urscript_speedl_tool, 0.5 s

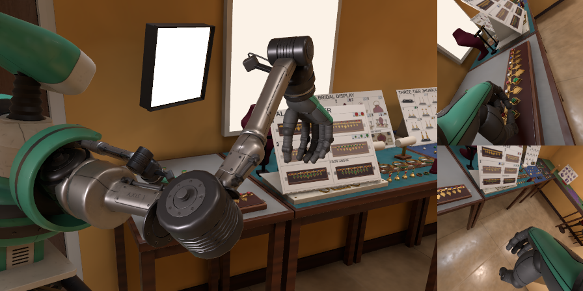R 162 262 747, -13 98 -13, 70 19 69, 36, tips 15 21 124, 21 72 125, 4 72 125, -12 73 122, -27 75 109. L -123 565 1089, 5 100 5, -66 7 -75, 0, tips 17 -35 106, 19 -58 108, 7 -43 74, -10 -40 66, -22 -39 59. Base. Camera 600, 1 31 95, 100 -2 0

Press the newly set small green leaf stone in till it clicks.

speedl(in_tool([0.000, 0.000, 0.000, 0.00, 0.00, 0.00]), a=5) # right
rq_move(159) # right
set_thumb([0.000, 0.000, 0.000]) # right
set_index([0.000, 0.000, 0.000]) # right
set_middle([0.000, 0.000, 0.000]) # right
set_ring([0.000, 0.000, 0.000]) # right
set_little([0.000, 0.000, 0.000]) # right
speedl(in_tool([-0.004, 0.001, 0.020, 0.00, 0.00, 0.00]), a=5) # left
rq_move(255) # left
set_thumb([0.000, -0.009, 0.000]) # left
set_index([0.001, 0.008, 0.000]) # left
set_middle([0.000, 0.000, 0.000]) # left
set_ring([0.000, 0.000, 0.000]) # left
set_little([0.000, 0.000, 0.000]) # left
set_base([0.000, 0.000, 0.000])
